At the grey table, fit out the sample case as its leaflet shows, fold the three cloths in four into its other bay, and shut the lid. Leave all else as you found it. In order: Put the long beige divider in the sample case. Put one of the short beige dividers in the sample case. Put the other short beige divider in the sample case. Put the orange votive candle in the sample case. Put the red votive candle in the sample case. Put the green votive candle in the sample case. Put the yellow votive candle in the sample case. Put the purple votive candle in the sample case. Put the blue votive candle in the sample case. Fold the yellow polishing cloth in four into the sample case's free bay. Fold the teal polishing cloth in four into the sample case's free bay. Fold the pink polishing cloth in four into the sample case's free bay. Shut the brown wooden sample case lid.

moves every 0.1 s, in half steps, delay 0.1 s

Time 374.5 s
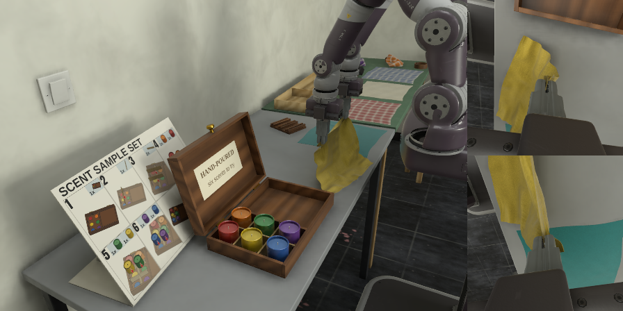C526 R586624558499600498414500551002e625511551 L558623511499600501414498551002e588510485

R548450478 L545450473
R541456480 L538456475
R534462483 L531462478
R527472487 L524472483
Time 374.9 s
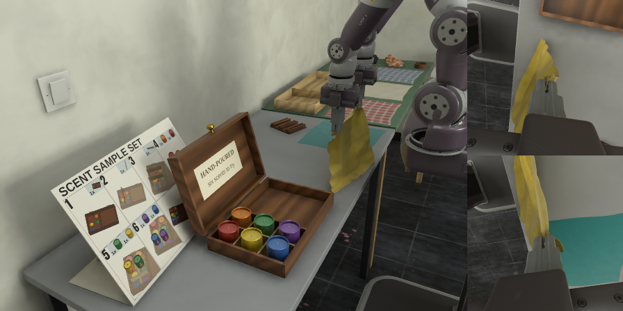C526 R596613553499600498414500551002e642503547 L567612506499600501414498551002e602503474

R522480492 L517480487
L508488491
R506496501
hold
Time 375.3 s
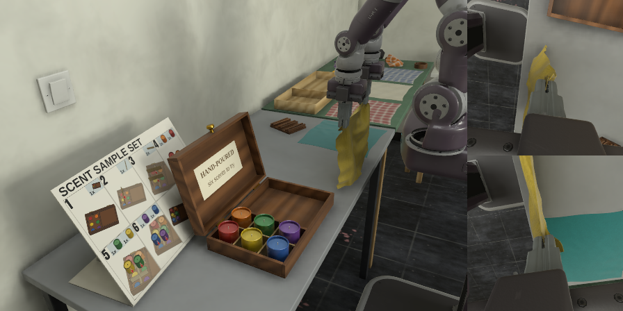C526 R598610552499600498414501551002e646502546 L570610504499600501414499551002e605502471

L498500498
hold
hold
hold
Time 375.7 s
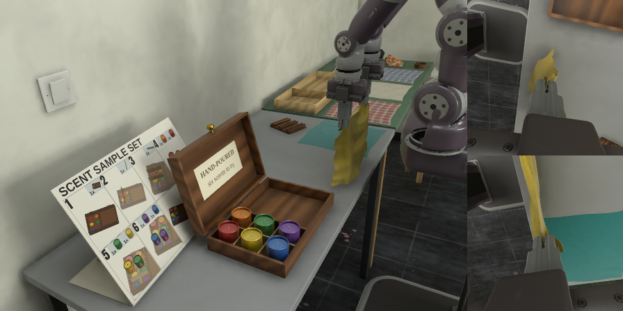C526 R598610552500600498414501551002e646502546 L570610504499600501414499551002e605502471

hold
hold
hold
hold
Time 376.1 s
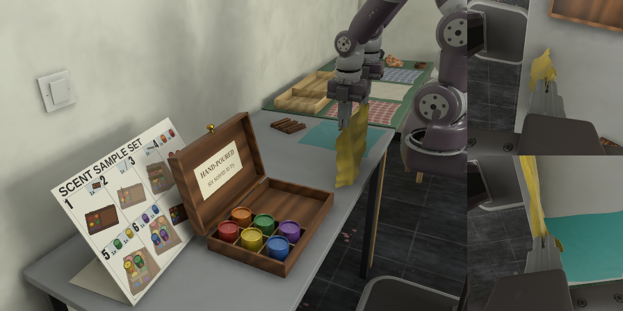C526 R598610552500600498414501551002e646502546 L570610504499600501414499551002e605502471

hold
hold
hold
hold
